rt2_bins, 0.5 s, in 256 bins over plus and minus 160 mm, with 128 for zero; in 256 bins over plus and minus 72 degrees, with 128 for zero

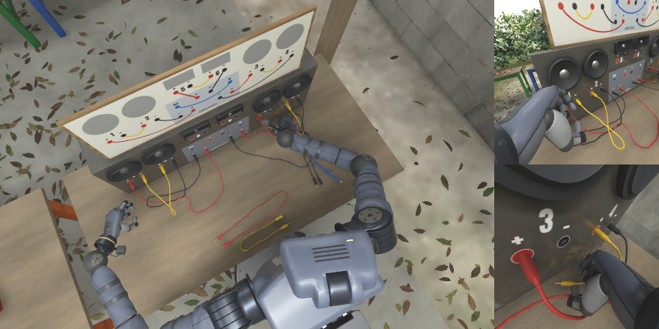R 619 -269 39, 28 18 -94, 54 -84 0, 11, tips 17 29 106, 17 66 108, 7 43 74, -10 40 66, -21 39 60. L 506 418 205, 15 -57 -81, -93 20 -31, 12, tips 17 -28 106, 17 -66 108, 7 -44 74, -10 -40 66, -21 -39 60. Base. Camera 171 118 1355, 25 -13 -96, -47 -88 0

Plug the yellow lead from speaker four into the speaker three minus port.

0 137 129 120 128 127 132 225 128 128 128 128 128 128 128 128 128 128 128 128 128 128 128 128 128 128 128 128 128 225 128 128 128 128 128 128 128 128 128 128 128 128 128 128 128 128 128 128
